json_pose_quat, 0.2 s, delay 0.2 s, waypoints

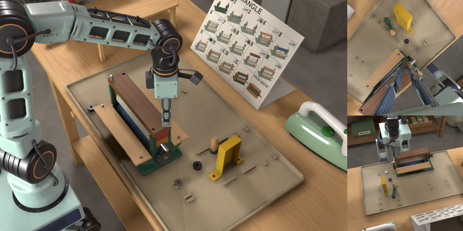R 412 -40 227, 0 0 -100, -51 -86 0, 23. Base. Camera -9 -695 1112, 37 55 -75, 83 -56 0
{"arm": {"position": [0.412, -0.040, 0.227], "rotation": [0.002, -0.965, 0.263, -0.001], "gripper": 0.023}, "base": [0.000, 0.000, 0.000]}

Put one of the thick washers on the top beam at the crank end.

{"arm": {"position": [0.412, -0.040, 0.217], "rotation": [0.001, -0.964, 0.264, -0.001], "gripper": 0.000}}
